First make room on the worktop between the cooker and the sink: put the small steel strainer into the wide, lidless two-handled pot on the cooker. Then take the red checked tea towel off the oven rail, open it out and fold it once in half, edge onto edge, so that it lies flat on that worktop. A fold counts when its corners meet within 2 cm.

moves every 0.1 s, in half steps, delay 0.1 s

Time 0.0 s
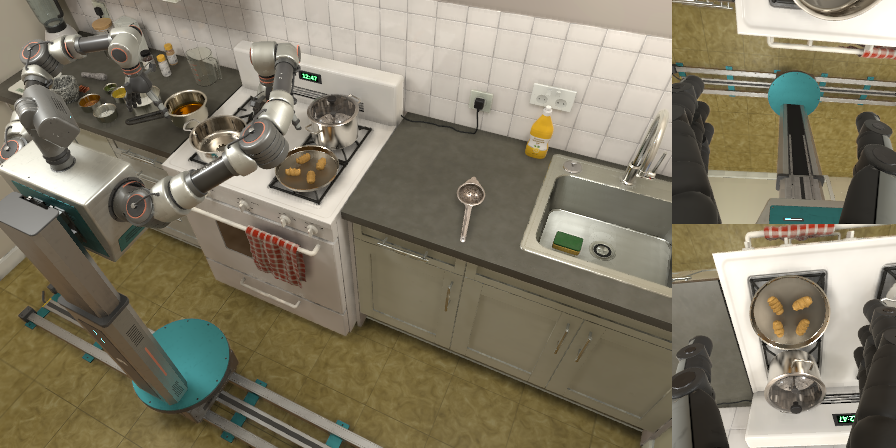C549 R439754587500600500412500548126t500425645i523574647m500574647r477574647e443710505 L323760623500600500588500452126t500576645i523426647m500426647r477426647e242715640

hold
B500498499
B500494496
B500489492
B500483488
B500477485
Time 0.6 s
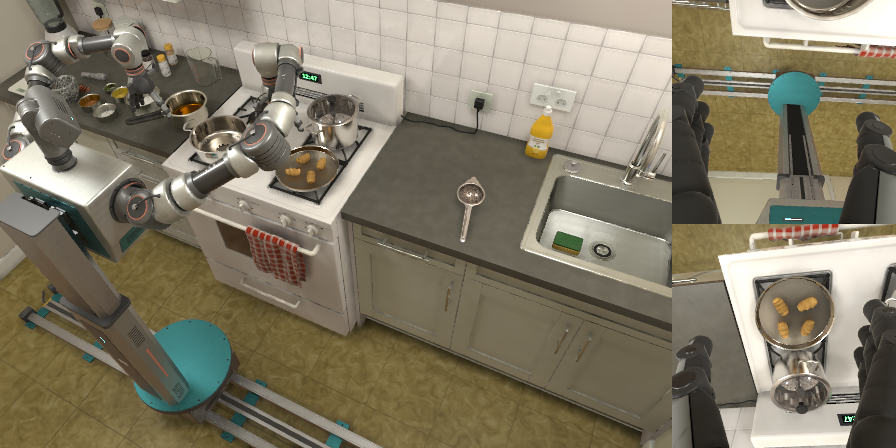C549 R443754583500600500413500549126t500425645i523574647m500574647r477574647e445710502 L327761621500600500587500451126t500576645i523426647m500426647r477426647e246715639

B501471481
B502466477
B502461474
B503456471
B505451468
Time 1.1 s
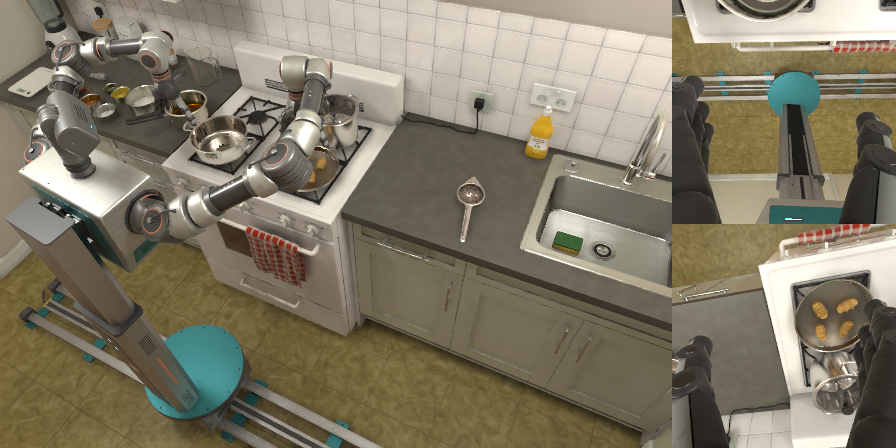C549 R465754562500600500417500556126t500425645i523574647m500574647r477574647e459710482 L353761609500600500583500444126t500576645i523426647m500426647r477426647e271715635

B506446465
B508443463
B511440461
B513437459
B515434457
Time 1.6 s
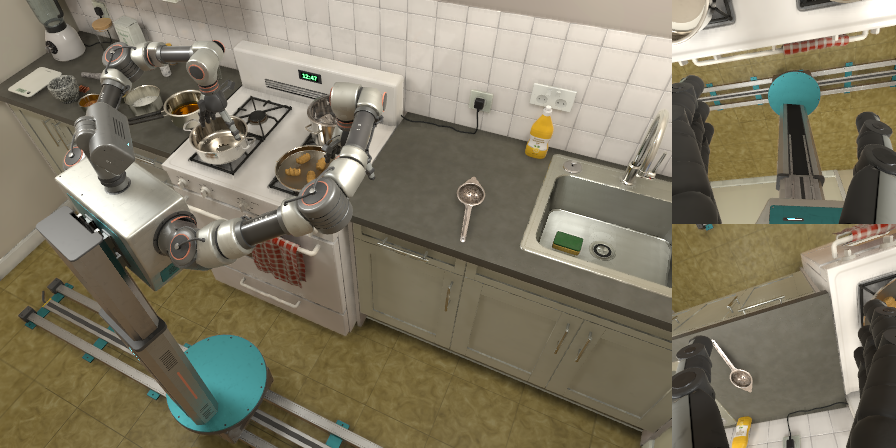C549 R501754524500600500426500567126t500425645i523574647m500574647r477574647e483710448 L396760587500600500574500433126t500576645i523426647m500426647r477426647e317715624

B517433456
B521432455
B524432455
B526432455
B528433455
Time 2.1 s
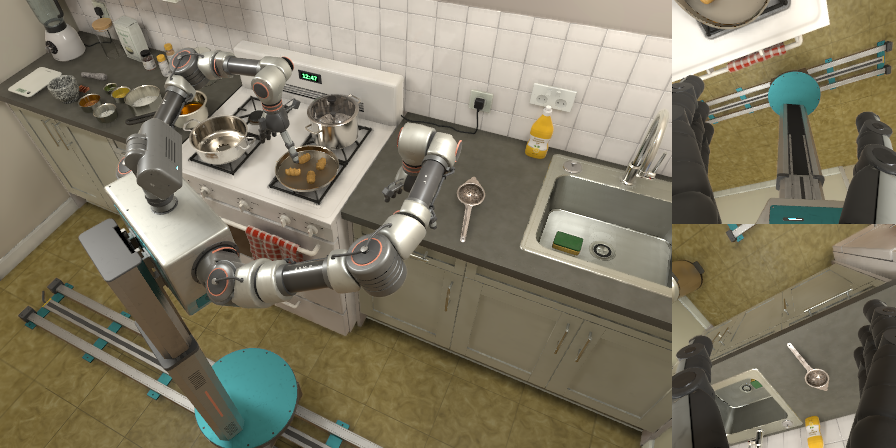C549 R541754478500600500439500579126t500425645i523574647m500574647r477574647e509710405 L448760557500600500561500421126t500576645i523426647m500426647r477426647e375715607

B530435455
B531438456
B532441457
B534444459
B534448461
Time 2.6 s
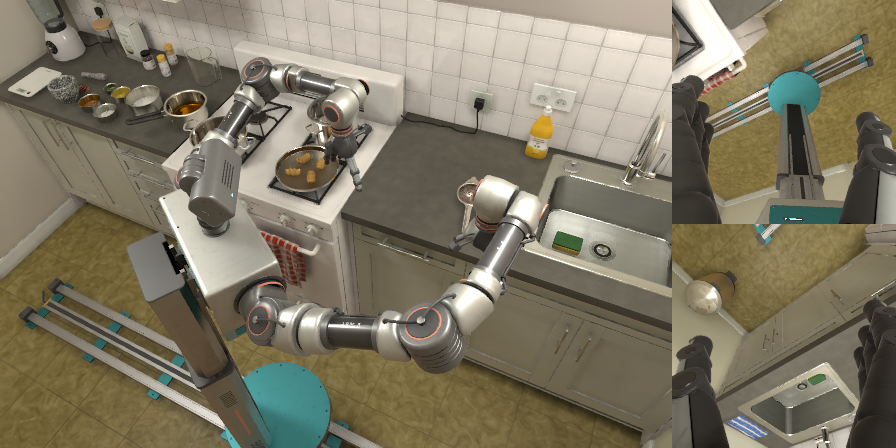C549 R575754431500600500453500588126t500425645i523574647m500574647r477574647e531710364 L497760525500600500547500412126t500576645i523426647m500426647r477426647e434715586

B533452463
B531456465
B530460468
B529465470
B526470473
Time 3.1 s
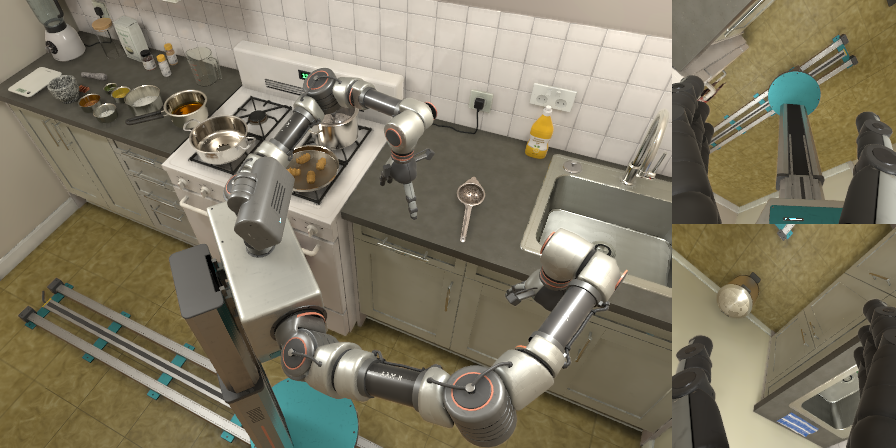C549 R599754394500600500465500594126t500425645i523574647m500574647r477574647e546710332 L534760497500600500535500406126t500576645i523426647m500426647r477426647e481715565

B523475477
B520479481
B516483485
B513487488
B509491492
